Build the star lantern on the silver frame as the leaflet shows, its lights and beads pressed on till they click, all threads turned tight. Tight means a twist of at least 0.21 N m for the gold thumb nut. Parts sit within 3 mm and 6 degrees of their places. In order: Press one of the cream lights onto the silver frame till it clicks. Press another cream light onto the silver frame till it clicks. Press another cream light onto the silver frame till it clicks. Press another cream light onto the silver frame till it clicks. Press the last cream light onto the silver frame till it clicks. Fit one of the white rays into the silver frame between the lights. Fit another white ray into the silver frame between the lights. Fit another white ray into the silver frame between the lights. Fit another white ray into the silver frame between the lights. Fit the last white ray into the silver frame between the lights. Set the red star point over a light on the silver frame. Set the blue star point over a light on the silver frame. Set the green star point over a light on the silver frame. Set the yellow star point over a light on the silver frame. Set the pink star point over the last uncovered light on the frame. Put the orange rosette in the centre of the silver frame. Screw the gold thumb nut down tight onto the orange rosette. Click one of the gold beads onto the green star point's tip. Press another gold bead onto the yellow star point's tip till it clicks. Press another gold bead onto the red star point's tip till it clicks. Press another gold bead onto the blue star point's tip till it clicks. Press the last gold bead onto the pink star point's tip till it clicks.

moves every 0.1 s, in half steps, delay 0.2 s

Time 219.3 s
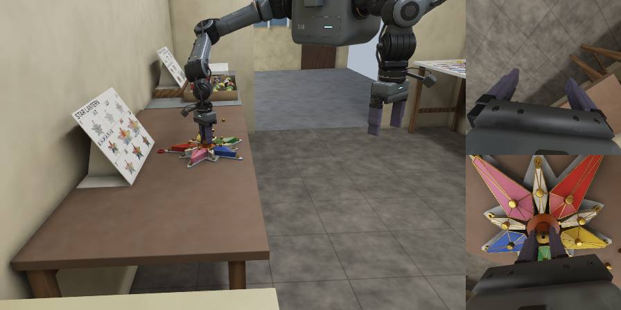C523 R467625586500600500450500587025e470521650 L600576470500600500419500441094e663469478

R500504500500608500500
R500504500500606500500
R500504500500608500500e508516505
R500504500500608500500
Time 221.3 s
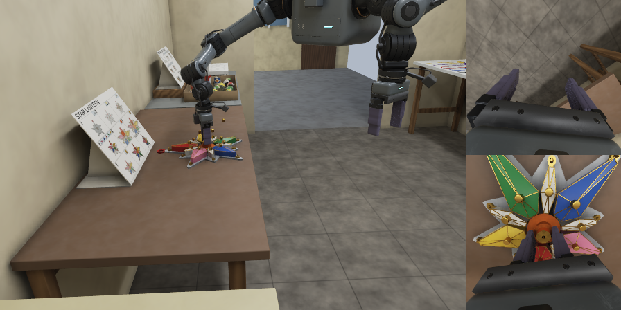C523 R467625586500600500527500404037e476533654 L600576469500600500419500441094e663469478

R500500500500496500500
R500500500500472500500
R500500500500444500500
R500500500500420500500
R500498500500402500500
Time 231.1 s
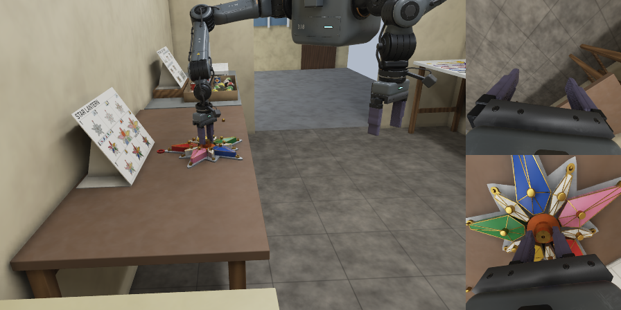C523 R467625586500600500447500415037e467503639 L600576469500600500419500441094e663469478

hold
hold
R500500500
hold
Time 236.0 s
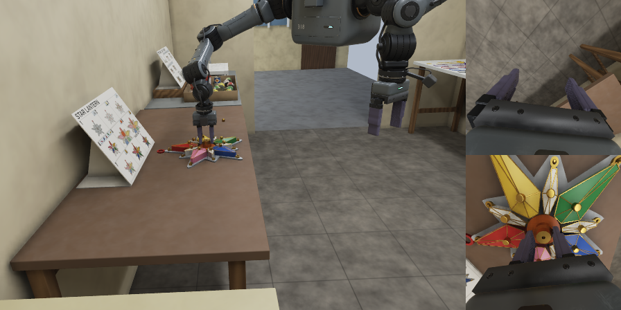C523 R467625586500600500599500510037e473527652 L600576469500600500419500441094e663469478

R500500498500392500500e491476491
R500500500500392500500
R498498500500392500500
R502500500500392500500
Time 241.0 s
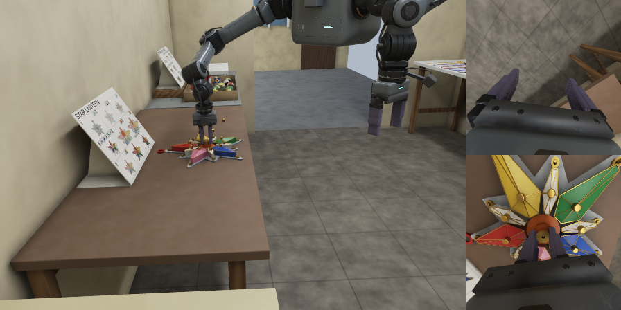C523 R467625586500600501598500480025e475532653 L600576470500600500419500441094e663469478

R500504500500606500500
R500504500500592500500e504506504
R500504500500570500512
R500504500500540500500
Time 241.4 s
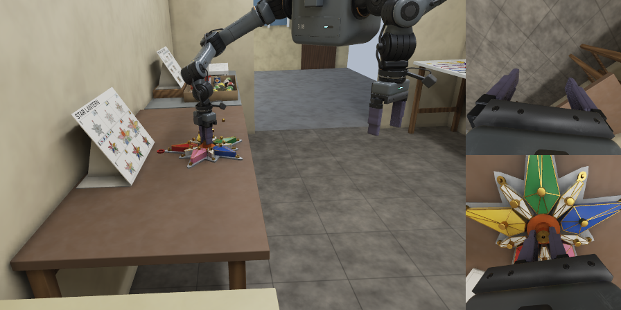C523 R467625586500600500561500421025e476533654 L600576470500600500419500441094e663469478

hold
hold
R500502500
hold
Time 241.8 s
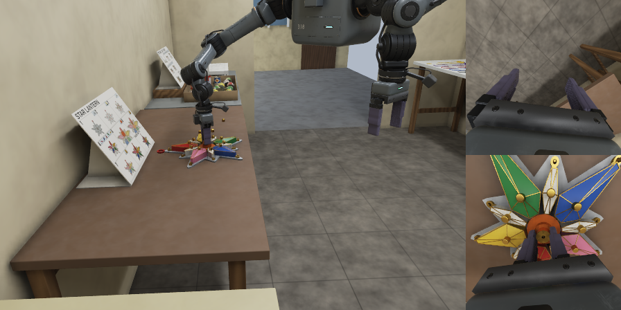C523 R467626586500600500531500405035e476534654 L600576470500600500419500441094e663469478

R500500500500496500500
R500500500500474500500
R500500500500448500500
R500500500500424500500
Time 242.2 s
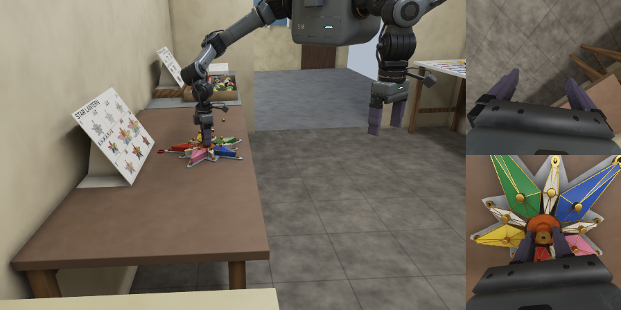C523 R467626586500600501535500406037e476534654 L600576469500600500419500441094e663469478

R500500500500408500500
R500498500500402500500
R500498500500400500500e488478497
R500500500500400500500
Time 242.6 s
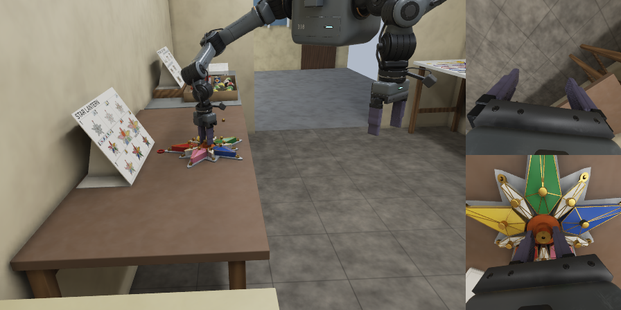C523 R467626586500600501583500444037e475531653 L600576469500600500419500441094e663469478

R500500500500400500500
R500500500500402500500
R500500500500402500500
R500500500500400500500e490478493
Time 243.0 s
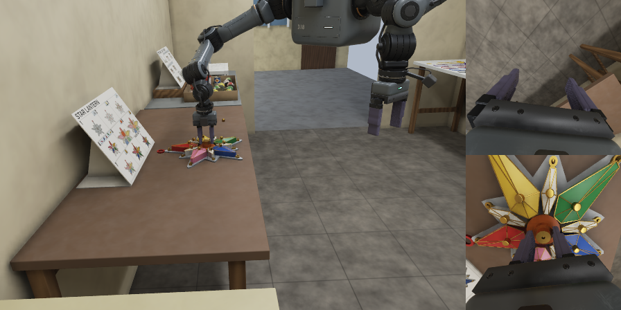C523 R467626586500600500600500508037e473528652 L600576470500600500419500441094e663469478

R500500500500400500500
R498498500500400500500
R500500500500400500500
R500500500500400500500
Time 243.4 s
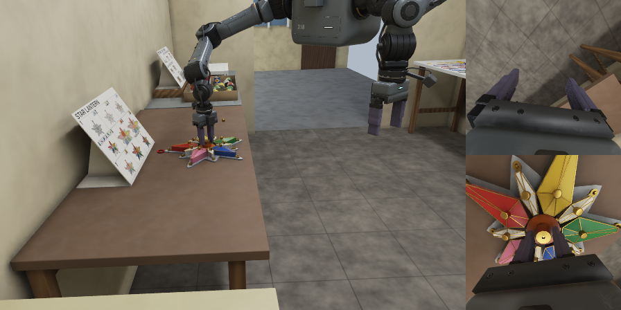C523 R467626586500600500566500575037e471524651 L600576469500600500419500441094e663469478

R500500500500400500500e493476491
R500500500500400500500
R500498500500400500500
R502500500500400500500
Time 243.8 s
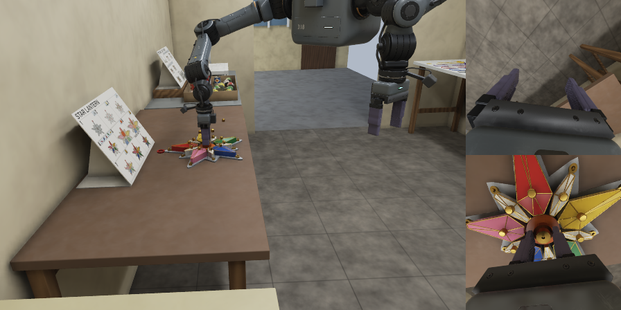C523 R467626586500600500495500600037e470519649 L600576470500600500419500441094e663469478

R500500500500400500500
R500500500500400500500e493474487
R500498500500400500500
R500498500500402500500
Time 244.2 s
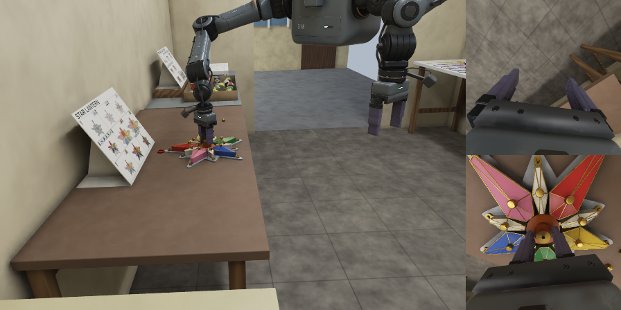C523 R467626586500600500420500560037e468513646 L600576469500600500419500441094e663469478

R500500500500404500500
R500500500500418500500
R500500500500438500463
R500500500500464500500
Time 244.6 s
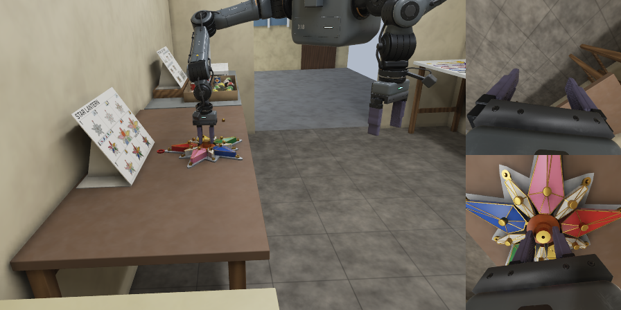C523 R467626586500600500400500491037e467509643 L600576469500600500419500441094e663469478

hold
hold
hold
hold
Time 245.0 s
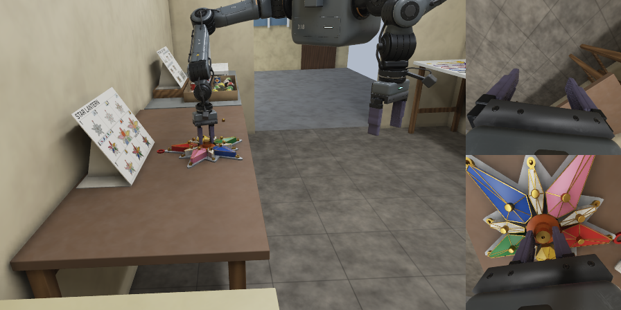C523 R467625586500600500405500468026e467508642 L600576469500600500419500441094e663469478

hold
hold
R500504500500520500500
R500508500500542500500
R500510500500558500500
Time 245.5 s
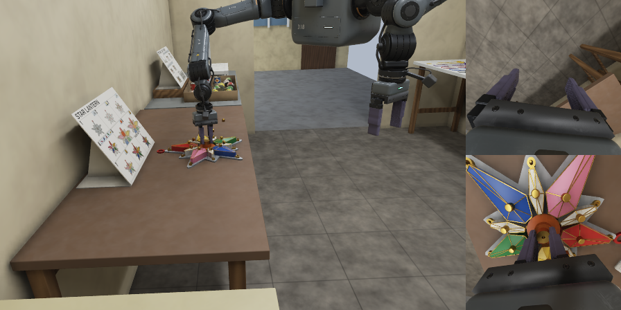C523 R467625586500600500403500475025e467508643 L600576470500600500419500441094e663469478

R500512500500570500500e504518506
R500512500500576500500e504516504
R500512500500578500500
R500512500500576500500
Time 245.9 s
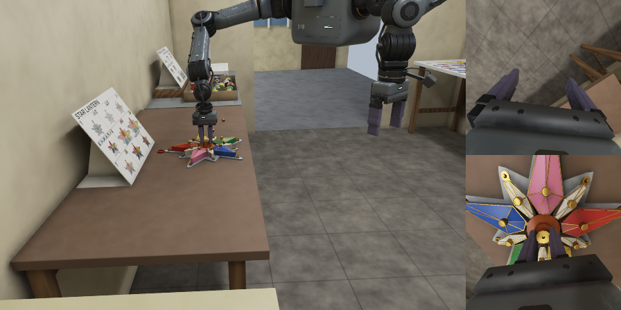C523 R467625586500600500403500524025e467511644 L600576470500600500419500441094e663469478

R500512500500576500500
R500512500500578500500
R500512500498578500500
R500512500498576500500
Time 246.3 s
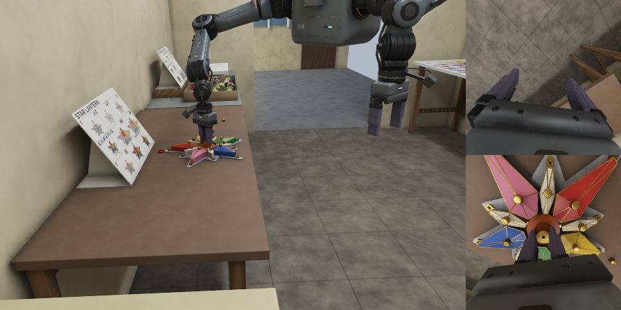C523 R467625586500600500427500569025e468514646 L600577470500600500419500441094e663469478

R500512500500576500500
R500510500500578500500
R500510500500578500500
R500510500500578500500e506516502
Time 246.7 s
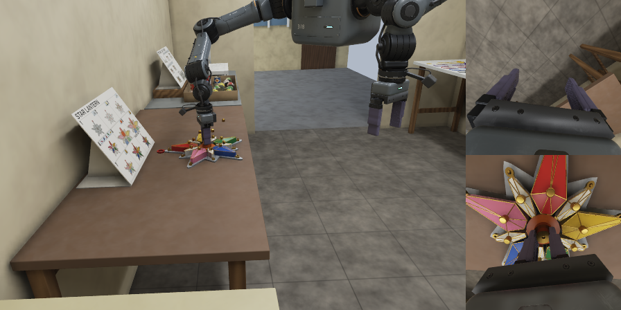C523 R467626586500600500477500597025e469518649 L600576470500600500419500441094e663469478

R500510500500576500500e506514502
R500510500500576500500e506516502
R500510500500578500500
R500510500500578500500
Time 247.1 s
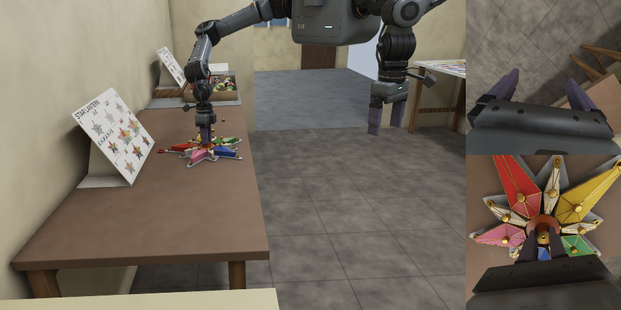C523 R467626586500600500541500591025e471522650 L600576470500600500419500441094e663469478

R500510500500576500500
R500510500500576500500
R500510500500578500500
R500510500500578500500
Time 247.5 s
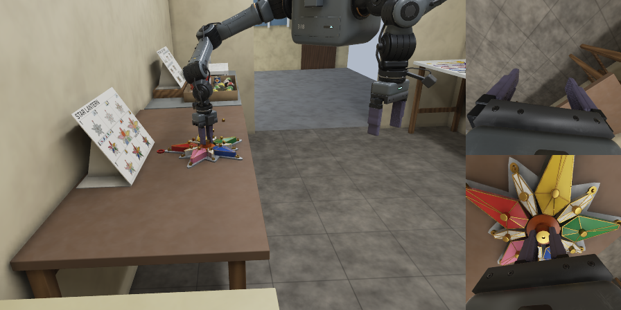C523 R467626586500600500580500559025e472525652 L600576470500600500419500441094e663469478

R500510500500574500500
R500510500500564500500
R500510500500552500500
R500510500500530500500
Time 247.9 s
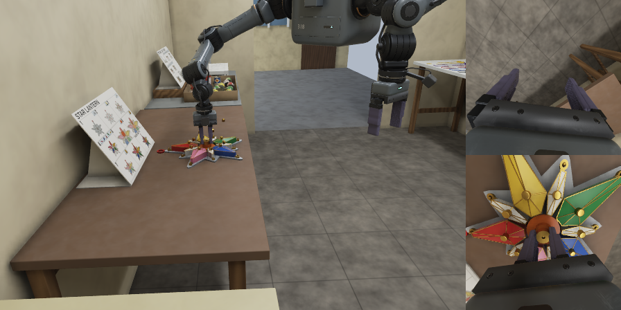C523 R467626586500600500600500508025e473528653 L600576470500600500419500441094e663469478

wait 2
R500504500
R500500500500504500512
Re496492500
hold
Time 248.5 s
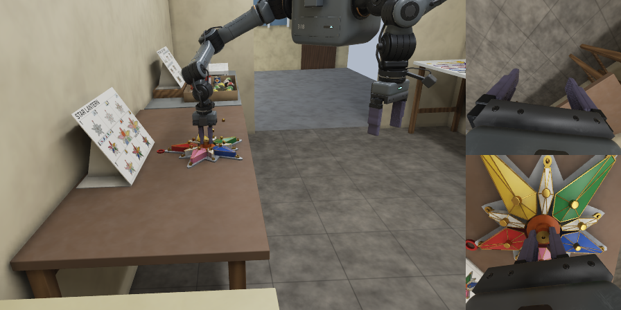C523 R467626586500600500600500491025e474530653 L600576469500600500419500441094e663469478

hold
hold
hold
hold
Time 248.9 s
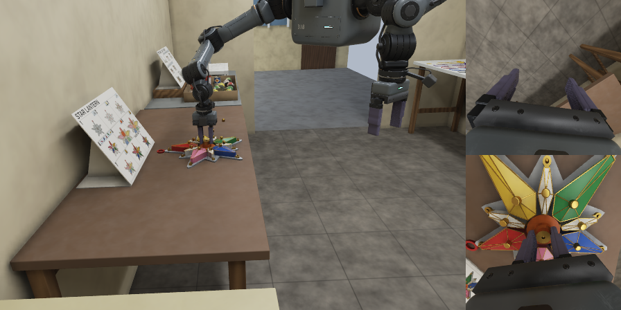C523 R467626586500600500599500490037e473529653 L600576469500600500419500441094e663469478

hold
R500486500
R500470502500500500495
R501458516
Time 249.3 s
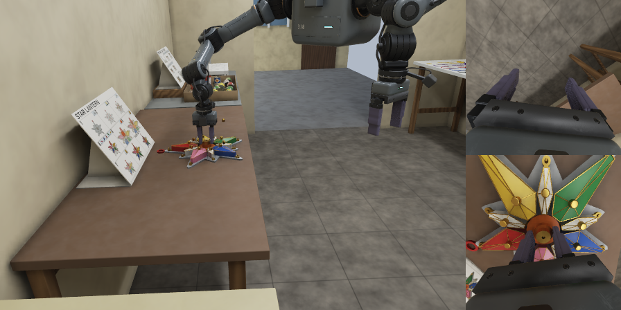C523 R467625586500600500599500489037e473529653 L600576469500600500419500441094e663469478

R505454537e489462539
R511470569e493458568
R512490599500500500500
R519500618
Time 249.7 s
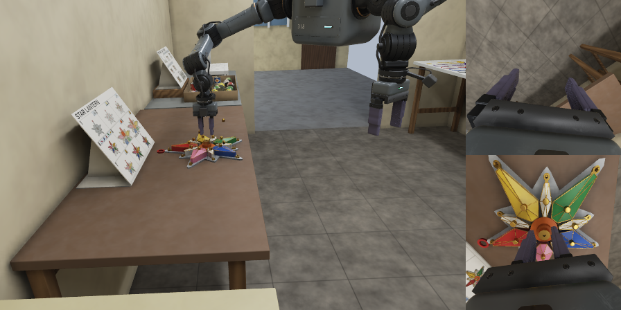C523 R468616591500600500599500489032e472524658 L600576469500600500419500441094e663469478

R519500622
R517500622
R519500622
R519500622
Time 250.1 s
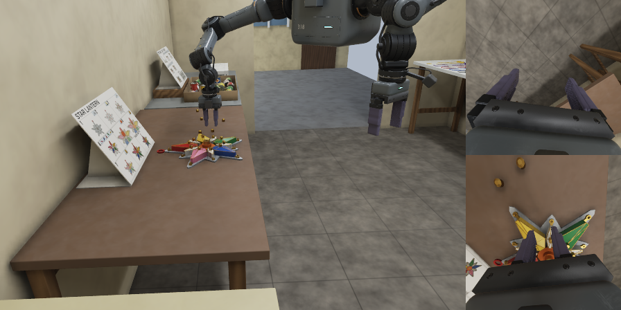C523 R472616621500600500599500489032e478515687 L600576469500600500419500441094e663469478

R517502622
R516502624
R518500624
R518504624
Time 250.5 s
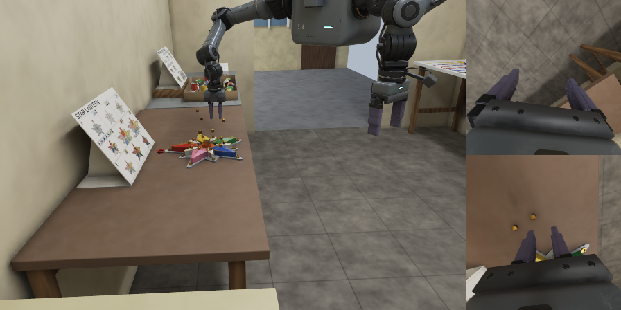C523 R476616649500600500599500489032e490504708 L600576469500600500419500441094e663469478

R517512620
R517530618
R516542610
R512538581
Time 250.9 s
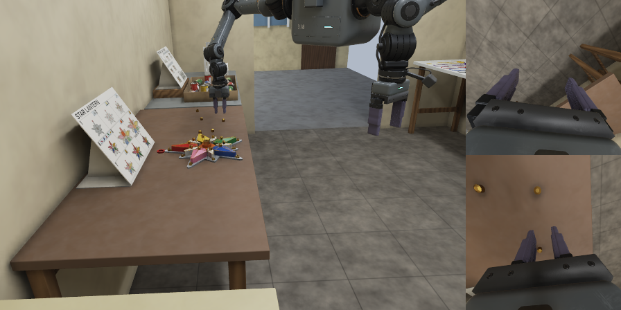C523 R480619676500600500599500489032e501492718 L600576470500600500419500441094e663469478

R506526551
R502514522
R502504506
hold
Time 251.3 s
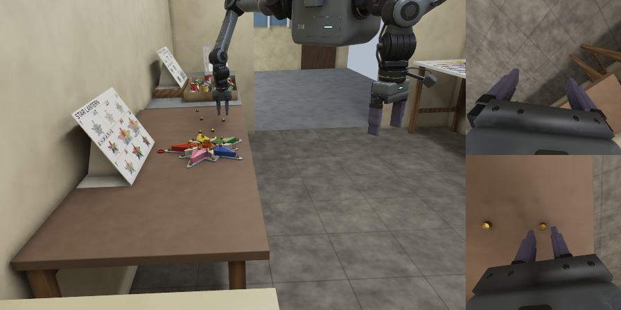C523 R482625688500600500599500489032e503490719 L600576470500600500419500441094e663469478

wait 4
R498506500
R498516498
R498528498
R500536498
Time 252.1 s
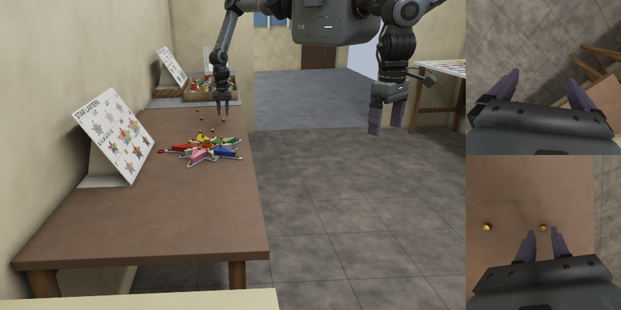C523 R482626688500600500599500489032e503491719 L600576470500600500419500441094e663469478

R502530500
R500520500
hold
hold
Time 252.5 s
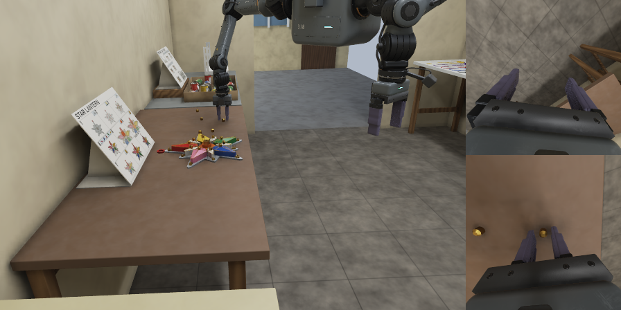C523 R482633688500600500599500489032e500495717 L600576469500600500419500441094e663469478

R500500502500500500468
hold
hold
hold
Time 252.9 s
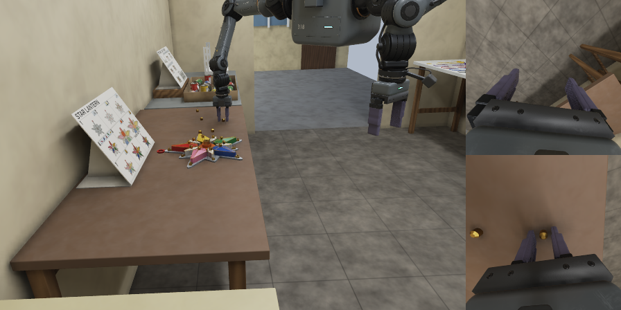C523 R482634688500600500599500489032e499496717 L600576470500600500419500441094e663469478

hold
hold
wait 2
R500486500
R500470498500498500500
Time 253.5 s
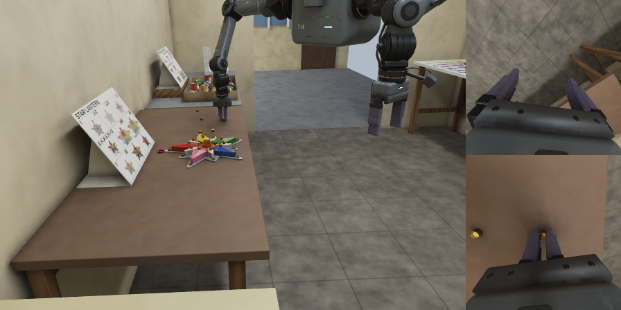C523 R482634688500600500599500489015e499496717 L600576469500600500419500441094e663469478

R503448484500486500500
R509436465500470500500
R517448433500446500500
R523470406500424500500
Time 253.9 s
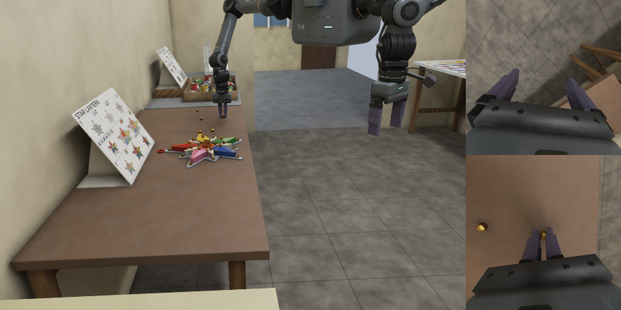C523 R482627687500600500600500494015e502492718 L600576470500600500419500441094e663469478

R527486390500412500500
R527496386500408500500
R527500386500406500500
R527502386500404500500
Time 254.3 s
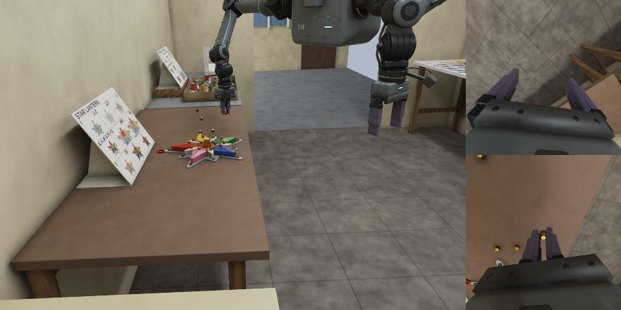C523 R487619665500600500584500553015e497497715 L600576469500600500419500441094e663469478

R529502386500406500500e445568432
R529500386500406500500
R525498386500406500500
R529504388502408500500
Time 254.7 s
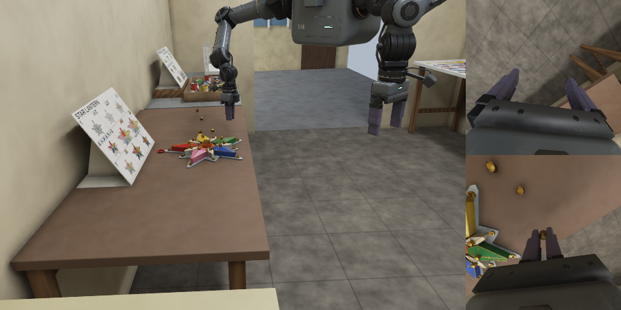C523 R493619639500600499526501596015e486512700 L600576470500600500419500441094e663469478

R524514396500414500500
R523526412500426500500
R515528441500450500500
R508522469500474500500
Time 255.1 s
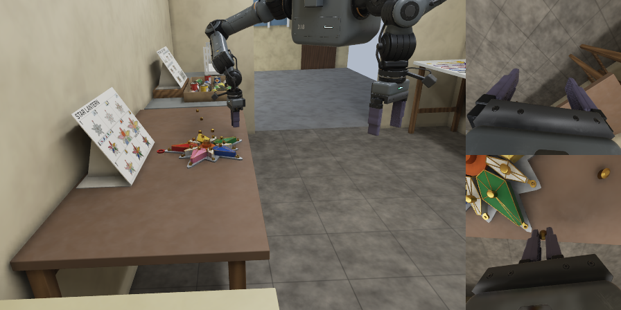C523 R498620618500600500465500594015e479522683 L600576469500600500419500441094e663469478

R503512490
hold
hold
hold
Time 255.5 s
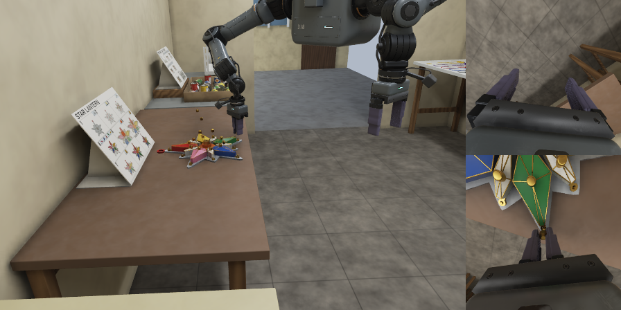C523 R501625609500600500443500582015e477528673 L600576470500600500419500441094e663469478

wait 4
R498504500500498500500
R498512500
R500518502
R500516502
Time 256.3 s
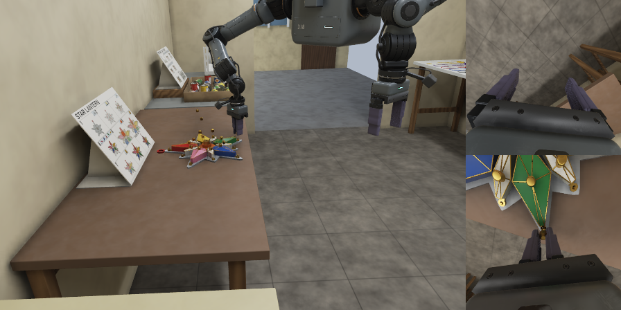C523 R500626609500600500443500582015e477528673 L600576469500600500419500441094e663469478

R500514500
R500514498
R500514500
R500514500
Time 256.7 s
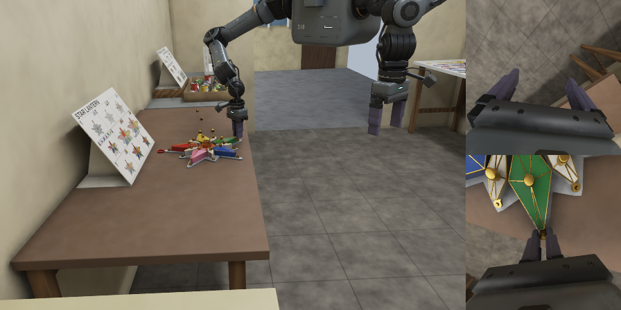C523 R500629609500600500443500582015e478530673 L600576470500600500419500441094e663469478

R500512500
R500516500
hold
hold
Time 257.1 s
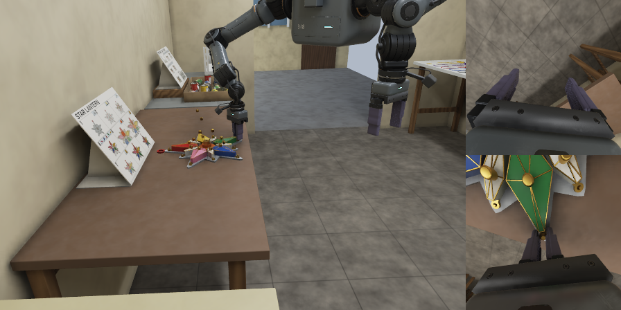C523 R500631609500600500442500582015e478530673 L600576470500600500419500441094e663469478

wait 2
R500506500
R500502500
R500496500
R500494500
R500492500
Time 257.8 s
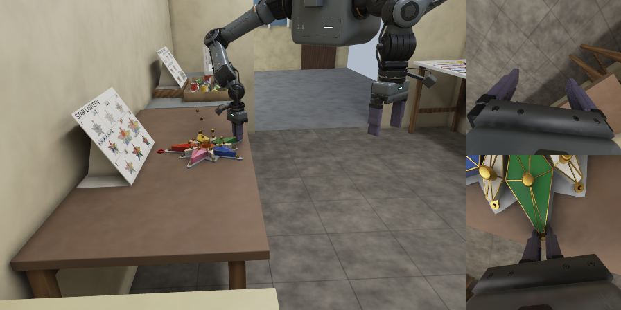C523 R500631609500600500443500582015e478531673 L600576469500600500419500441094e663469478

hold
hold
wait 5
R502502500
R500506500500500500517e498496498
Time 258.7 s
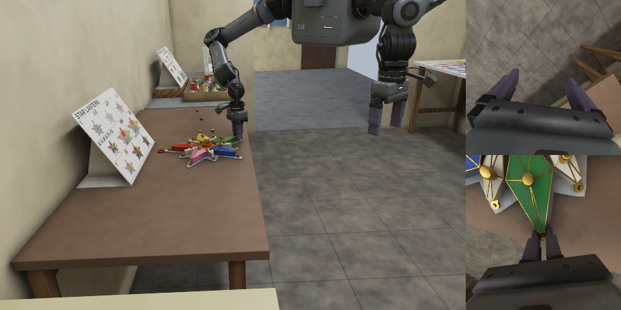C523 R500630609500600500443500582015e478530673 L600576469500600500419500441094e663469478

R500506500
hold
hold
hold
